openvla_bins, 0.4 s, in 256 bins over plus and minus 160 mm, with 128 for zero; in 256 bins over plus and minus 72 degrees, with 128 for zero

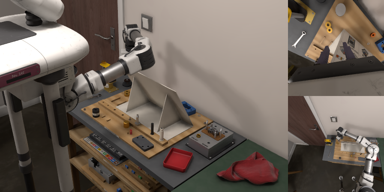R -63 -130 1923, -1 87 50, 100 -1 4, 44. Base. Camera 1018, 0 -87 -50

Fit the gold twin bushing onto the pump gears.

108 164 181 128 129 129 102 128 128 128
